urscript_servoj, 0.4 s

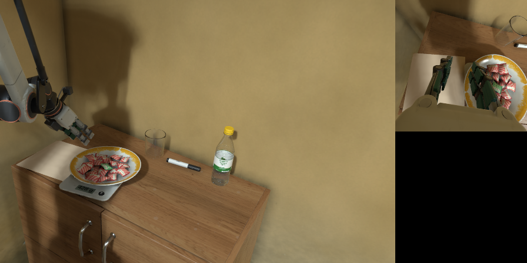R joints 15 52 156 -21 59 -143, 701 -254 110, 42 -43 -80, -72 -70 0, 50. Torso joints 200. Camera -305 -297 659, 83 -32 -46, -30 -95 12
servoj([0.2532, 0.9008, 2.7281, -0.3706, 1.0300, -2.4910])
rq_move(149)
set_torso([0.200])

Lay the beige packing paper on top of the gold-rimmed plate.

servoj([0.1986, 1.0123, 2.7299, -0.3362, 0.9900, -2.5654])
